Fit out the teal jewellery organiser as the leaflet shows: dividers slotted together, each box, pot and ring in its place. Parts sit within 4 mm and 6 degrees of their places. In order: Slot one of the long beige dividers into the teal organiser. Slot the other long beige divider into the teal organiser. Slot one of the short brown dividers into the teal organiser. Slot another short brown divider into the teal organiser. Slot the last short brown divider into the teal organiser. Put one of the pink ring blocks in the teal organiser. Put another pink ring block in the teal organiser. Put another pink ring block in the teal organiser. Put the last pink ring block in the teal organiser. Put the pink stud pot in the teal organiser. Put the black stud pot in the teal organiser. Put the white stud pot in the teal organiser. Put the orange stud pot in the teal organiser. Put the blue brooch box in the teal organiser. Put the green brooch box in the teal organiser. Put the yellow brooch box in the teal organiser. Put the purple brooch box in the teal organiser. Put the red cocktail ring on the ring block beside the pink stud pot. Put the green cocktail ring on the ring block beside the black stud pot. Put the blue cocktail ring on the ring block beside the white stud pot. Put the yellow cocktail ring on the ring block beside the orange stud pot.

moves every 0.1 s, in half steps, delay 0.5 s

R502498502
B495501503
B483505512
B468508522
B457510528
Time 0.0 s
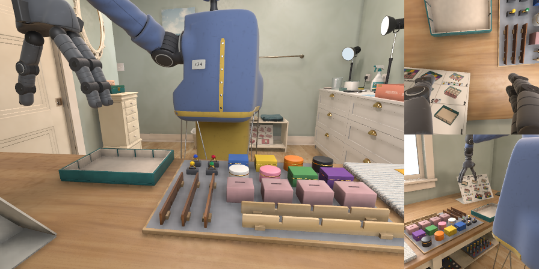C515 R433508357500600500596500473152t500408677i515590678m485590678e379392449

B454511530
B458511528
B469509521
B485504511
hold
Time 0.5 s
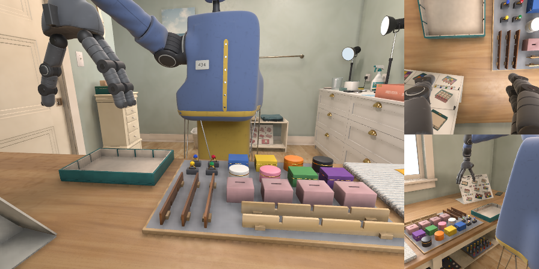C515 R450508364500600500598500479152t500408677i515590678m485590678e390392453

hold
hold
R509488510
hold
hold
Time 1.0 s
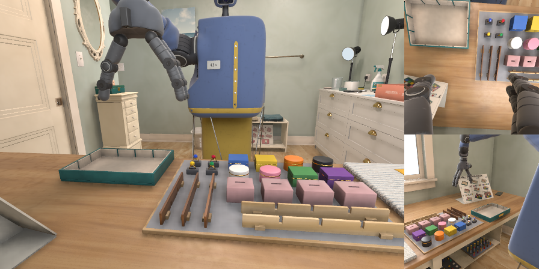C515 R468509371500600500599500485152t500408677i515590678m485590678e403393455

hold
hold
hold
R520502497500508500500t500502500i500498500m500498500
R539508490500518500500t500511500i500489500m500489500
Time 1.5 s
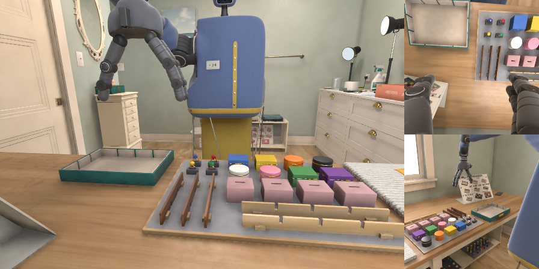C515 R468508372500600500599500485152t500408677i515590678m485590678e403393456

R561514480500530500500t500512500i500488500m500488500
R575518476500536500500t500510499i500489499m500489499e549524453
R581520473500540500500t500508499i500490499m500490499e557526451
R583520473498540500500t500507500i500489500m500489500e557530451
R583520475498540500500t500506500i500488500m500488500
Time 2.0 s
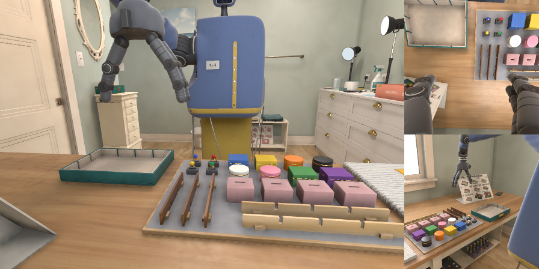C515 R472510370500600500598500478151t500412677i515586679m485586679e405394453

R583520475500540500500t500506500i500488500m500488500
R583520473500542500500t500507500i500488500m500488500
R583522473498542500500t500508500i500488500m500488500e564534458
R583522475498540500500t500509500i500488500m500488500e572518468
R583520475498540500500t500509500i500488500m500488500e581510473
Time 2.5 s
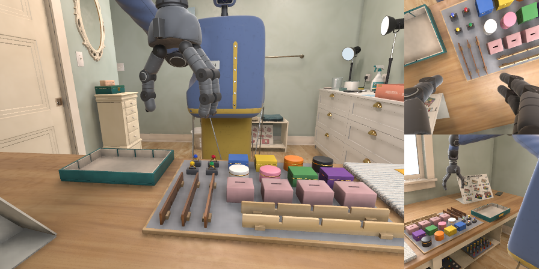C515 R493516362500600501583501444117t500427677i515567678m485567678e420401440

R585520473498540498500t500509500i500488500m500488500e576522469
R583520473498540498500t500509500i500488500m500488500e572538466
R581522473498540500500t500509500i500488500m500488500e572544468
R581522473498540500500t500511500i500488500m500488500e576544471
R583520473498540500500t500512500i500488500m500488500
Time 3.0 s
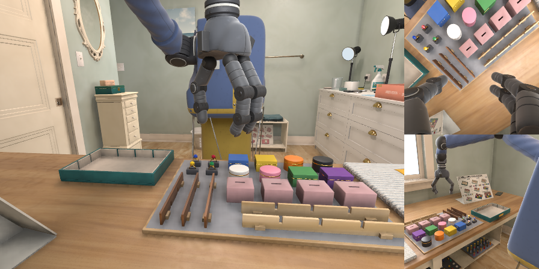C515 R515522354499600501554501416087t500439677i515549678m485549678e441407430

R583520475498540500500t500512500i500488500m500488500
R581520475498540500500t500512500i500488500m500488500
R575518476498536500500t500512500i500495500m500495500
R559514482498528500500t500512500i500495500m500495500e570536490
R541510490498520500500t500513500i500496500m500496500e550524495
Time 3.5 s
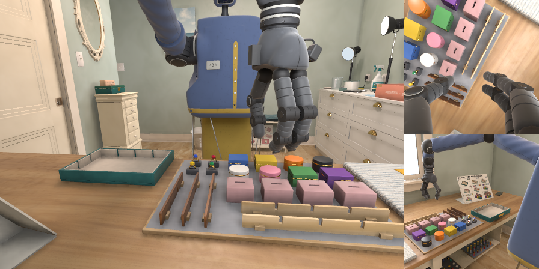C515 R535528346500600501522501402057t500453677i515532678m485532678e457414423

R520502495498510498500t500505500i500499500m500499500e524514497
Rt500505498i500494498m500494498
Rt500504500i500499500m500499500
R500498502500500500500t500505499i500497499m500497499
Rt500511496i500493497m500493497
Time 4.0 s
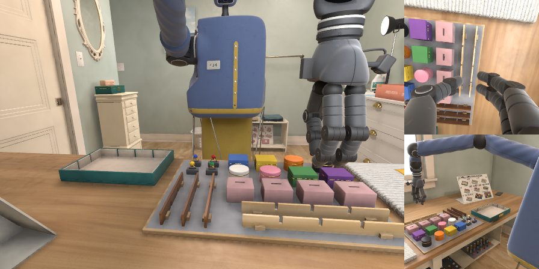C515 R555534339499600501487501401023t500474677i515519678m485519678e481426418

Rt500501501i500501501m500501501
Rt500502500i500499500m500499500
Rt500496502i500505502m500505502
R500496504t500498501i500503501m500503501
R502494504
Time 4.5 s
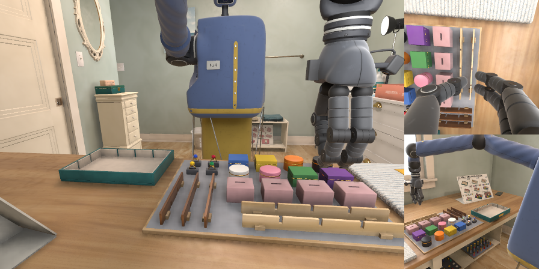C515 R556534339500600501486501401010t500482675i515515677m485515677e481426418

hold
hold
R500498504
hold
R502506502
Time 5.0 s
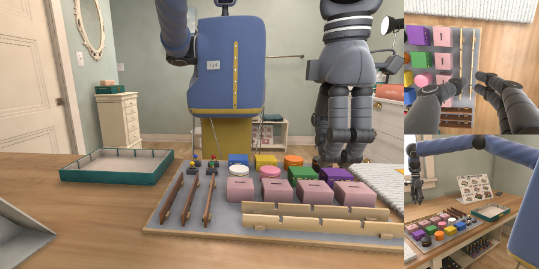C515 R555533339500600500486500401013t500481676i515517678m485517678e481426418

R504520502
R504540502
R506558500
R506564500498498500500
R506560502e512536491
R504546504e512528493
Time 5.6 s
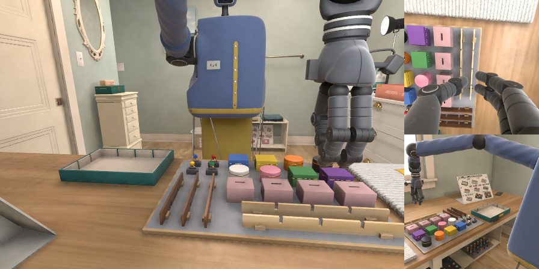C515 R556535339500600500486500401014t500481677i515517678m485517678e481428418

R504530504500498500500e510526495
R504518502
R502510502
R502504502
R502502502
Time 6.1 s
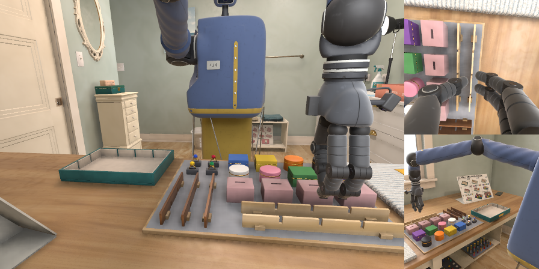C515 R557551339500600500487500401014t500481677i515517678m485517678e482437415

hold
hold
hold
hold
hold
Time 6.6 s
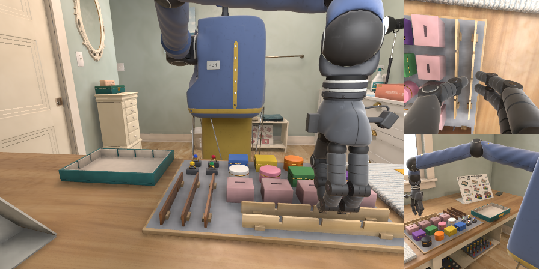C515 R557555339500600500488500401014t500481677i515517678m485517678e483439415

hold
R498510502
R496524502498502500500
R496534502
R498536502
R500530502
R502522502t500504500i500496500m500496500
R502512502t500505500i500495500m500495500
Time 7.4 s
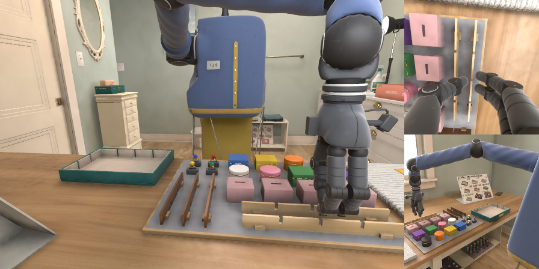C515 R557558339500600500487500401014t500481677i515517678m485517678e482441415

R500504502t500505500i500495500m500495500
Rt500505500i500495500m500495500
Rt500505500i500495500m500495500
Rt500501500i500499500m500499500
R502496502t500507496i500494497m500494497
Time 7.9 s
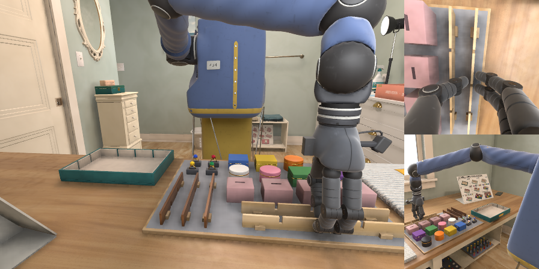C515 R557566339500600500487500401008t500484677i515515678m485515678e482446414

R502482502t500515492i500488494m500488494
R502466502t500521489i500484492m500484492
R500452502e508476504
R496446504e504468506
R481436513
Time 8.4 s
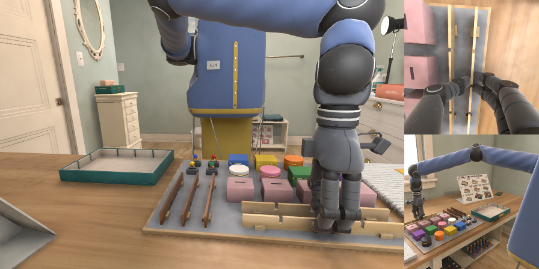C515 R557566339500600500487500401002t500487677i515511678m485511678e482446414

R461438526
R434458540
R417488551e398482506
R409498554e392486510
R409500555e395490514
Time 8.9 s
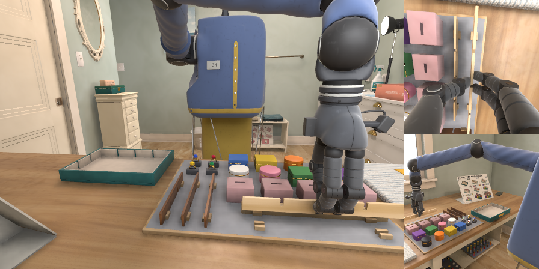C515 R555553340500600499487499401000t500489676i515510678m485510678e479437415

R409500557e397496518
R411500555e399498522
R411500555502502500500e401496526
R411500555e404496530
R411500555e410500531
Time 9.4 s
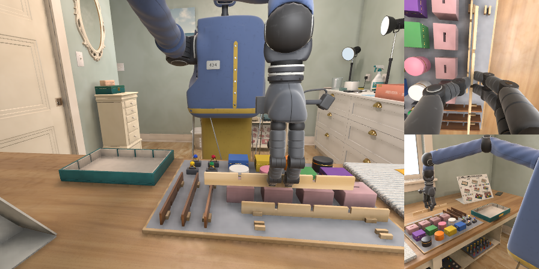C515 R533549353500600499487499401000t500489676i515510678m485510678e450430419

R411500555e410502535
R411500555e410502539
R411500555e410502543
R411500555502500500500e411500549
R411498555e417502551
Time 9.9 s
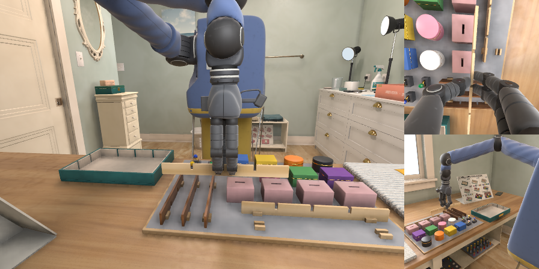C515 R511549367501600499486499401000t500489676i515510678m485510678e427428425

R411498553e417504555
R411500553e417506559
R411500555502502500500e418508563
R413498555e420508567
R411500555e424508571
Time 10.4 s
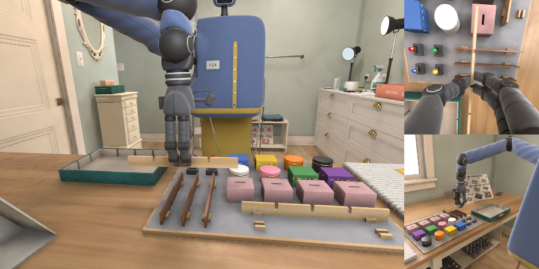C515 R483550384501600499486499401000t500489676i515510678m485510678e396427441

R411500555e426510574
R413498555e427512578
R413500553e429516580
R423504549e440518572
R436510540e452518561
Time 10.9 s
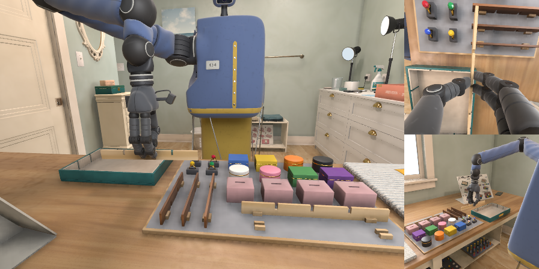C515 R458550400502600499485500401000t500489676i515510678m485510678e374428460

R459518526e468520538
R479520513e483518517
R492516506e490514507
R500510504e494510502
R502506502e496508500
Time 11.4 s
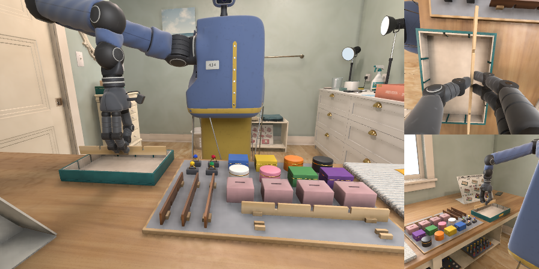C515 R436552413502600500486500401000t500489676i515510678m485510678e357432481

Re498504500
hold
R502498502
hold
hold
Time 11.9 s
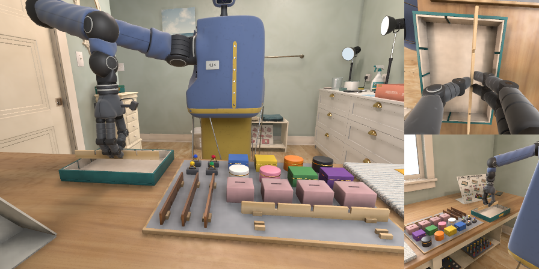C515 R432556415502600500485500401000t500489676i515510678m485510678e355435483

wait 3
R504496502
hold
R504496500
hold
hold
R502498504498500498500
R502500506492502496500
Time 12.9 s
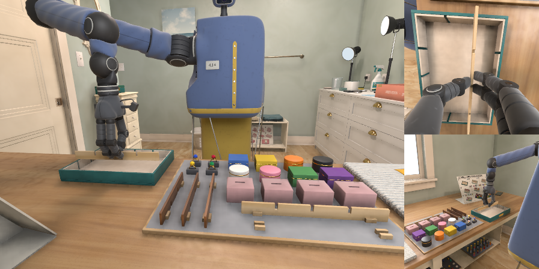C515 R433557415502600500485500401000t500489676i515510678m485510678e355435482

R502500508488502497500
R500502508490502497500
R502506504496500496500
R502504500
R502500498500496500500
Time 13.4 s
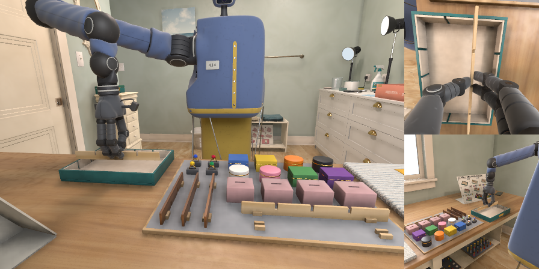C515 R433557415502600499485499401000t500489676i515510678m485510678e354436484

R502498498
R502498500500494500500
R502498500500494502500
R502500498500494502500
R500500502500498502500
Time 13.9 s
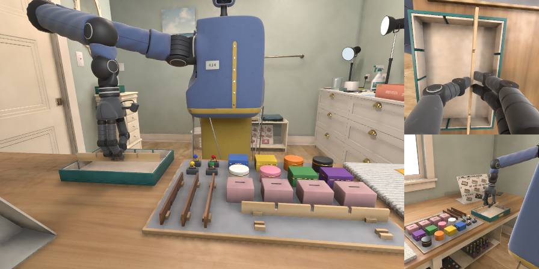C515 R433558416505600493485494401000t500489676i515510678m485510677e351438488

R498502508500504504500e502496498
R500502508498504506500
R502502504500502506500t500518491i500484493
R502502500
R502500496500504502500
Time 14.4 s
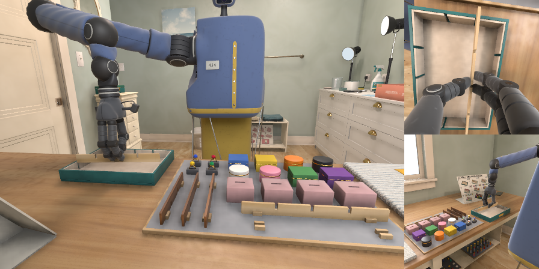C515 R433559415504600494490494401000t500489676i515511678m485510677e352438487

R502498496500506500500
R502498494500506500500
R502500498498502500500
R504502504498498500500
R504506504500496502500
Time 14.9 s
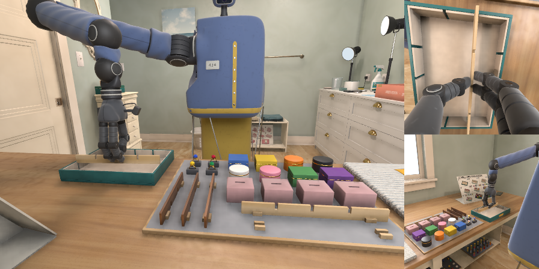C515 R433560416500600494487494401000t500489676i515510677m485510677e354437484

R504508502
R504508502
R502508504
R502508502
R502508502
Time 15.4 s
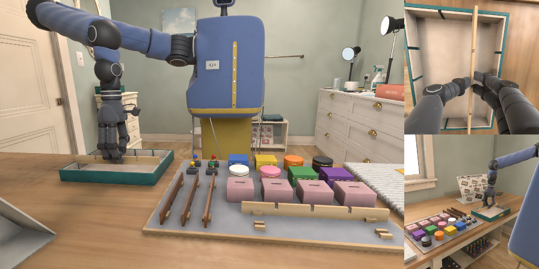C515 R433561415500600494485494401000t500489676i515510678m485510677e354437484

R502506502
R502506502
R502508502
R502508502t500516493i500486494m500487494
R502504502t500507497i500494498m500494498
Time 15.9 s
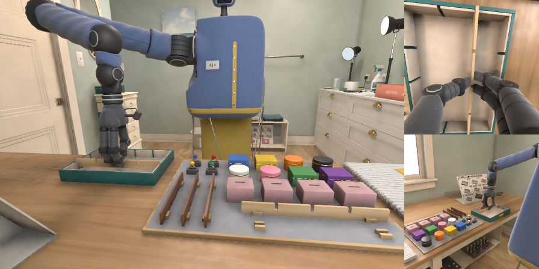C515 R433564415500600494486494401000t500489676i515510678m485510677e354439482

Rt500499500i500501500m500501500
Rt500498500i500502500m500502500
Rt500497500i500503500m500503500
Rt500497500i500504500m500504500
Rt500497500
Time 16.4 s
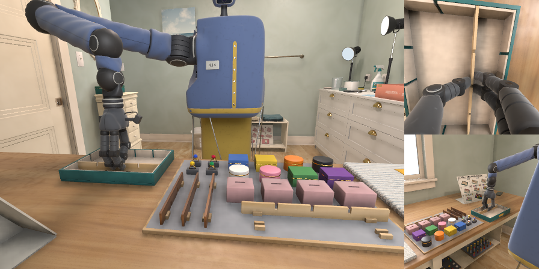C515 R433567415500600494486494401000t500489676i515510678m485510677e354440481

Ri500503500m500503500
Rt500498500i500502500m500502500
Rt500498500
Ri500501500m500501500
hold
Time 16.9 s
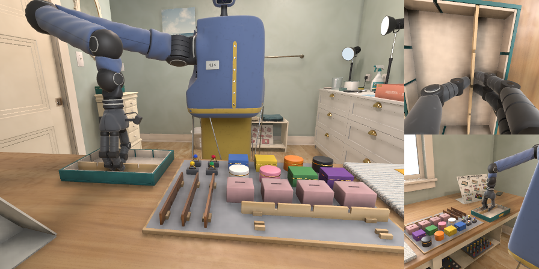C515 R433567415500600494486494401007t500485676i515515678m485514678e354440481

hold
R502478500
R504458500e499480510
R512436497e501466510
R525426490502500500500t500499500e512462495
R556448473504500500500t500502499i500497499m500498499e537468456
R584480457506500500500t500499500i500499500m500501500e561480420
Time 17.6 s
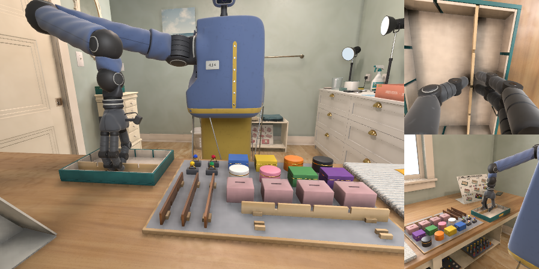C515 R433565415500600494486494401013t500482676i515517678m485517678e354440482

R597494448506500500500t500502500i500498500m500498500e573490408
R597498450506500500500t500505499i500496499m500496499e575492411
R597498454506500500500t500508497i500494498m500493498e577498415
R597498454506500500500t500498501i500502501m500501501e577500421
R597498452506500498500i500504501e584502425
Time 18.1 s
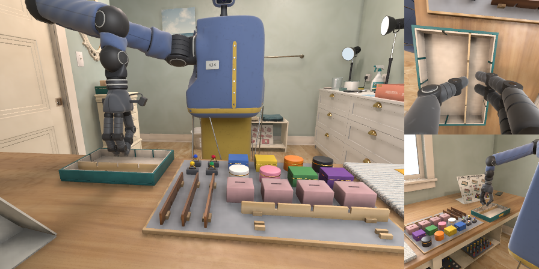C515 R444552409500600496486496401012t500482676i515516678m485517677e362431473

R597498450504498498500e584504431
R597498452504498500500e584508435
R595498452504500500500m500501500e587510439
R595498452504500498500e589510443
R597498452504500498500e591512447
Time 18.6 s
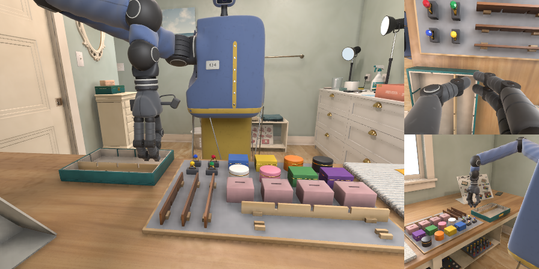C515 R468553397500600502486502401006t500485675i515514677m485514677e381429453

R597500452506500500500e595516448
R595500452506500500500e599516452
R597498452504500500500e600514458
R597498452504498498500e602516462
R597498452504498498500e606518466
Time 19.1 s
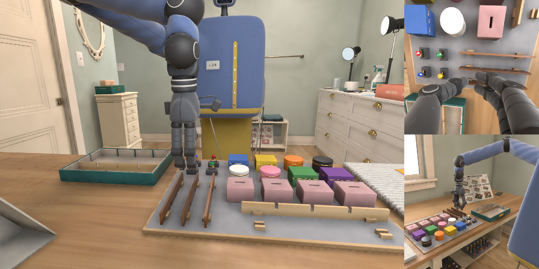C515 R497553381501600508487508401012t500482676i515517678m485516678e411430432

R595498452504500500500e612520469
R597498452504500500500e619520475
R595500452504500500500e621522481
R586500457502500500500e615520487
R574500466502500500500e606508496
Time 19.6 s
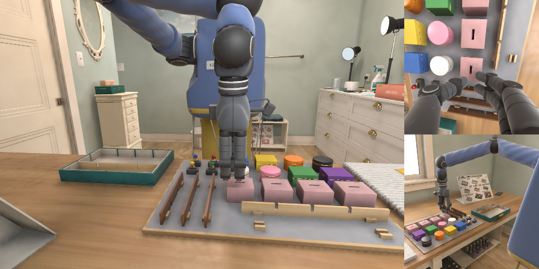C515 R523553367502599515488515402012t500482676i515517678m485517678e440433420

R555500475e588498501
R535500484500500500500e560502502
R519502491
R510502495
R502502498
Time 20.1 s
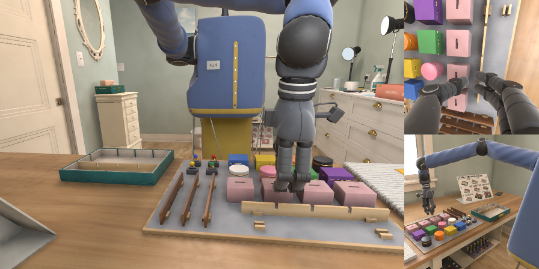C515 R547554354502598520488520403012t500482676i515517678m485517678e472436415

R502502502
hold
hold
hold
hold
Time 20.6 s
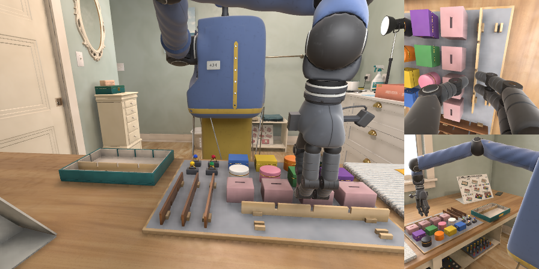C515 R552554351502598520488520403012t500482676i515517678m485517678e481436415

hold
hold
hold
R498498502
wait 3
R498512502502500500500
R496526500504500500500
